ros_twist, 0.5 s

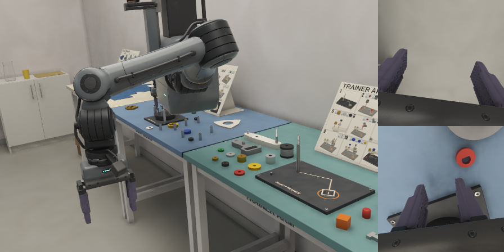R -48 -784 43, 0 0 -100, -100 -3 0, 42. L 349 600 172, 0 0 -100, 99 13 0, 94. Base. Camera 359 1403 601, -24 -92 -30, -96 27 -7

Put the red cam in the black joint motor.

right_twist: {linear: {x: -0.066, y: -0.052, z: 0.031}, angular: {x: 0.00, y: 0.00, z: 0.23}}
right_gripper: {position: 0.042}
left_twist: {linear: {x: 0.000, y: 0.000, z: 0.000}, angular: {x: 0.00, y: 0.00, z: 0.00}}
left_gripper: {position: 0.094}
cmd_vel: {linear: {x: 0.000, y: 0.000}, angular: {z: 0.000}}
